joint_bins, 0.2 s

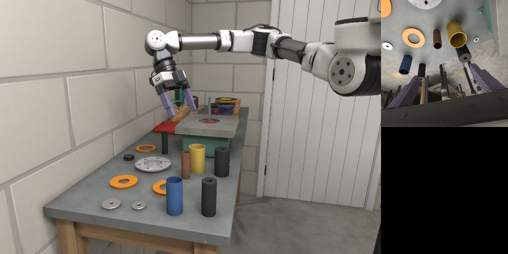R joints 38 103 -93 91 124 -105 53, 685 73 219, -46 -1 -89, 3 -100 0, 100. Torso joints 667. Base. Camera 205 700 377, 56 -78 -26, -81 -58 0

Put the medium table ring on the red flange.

105 132 116 128 127 134 114 232 128 128 128 128
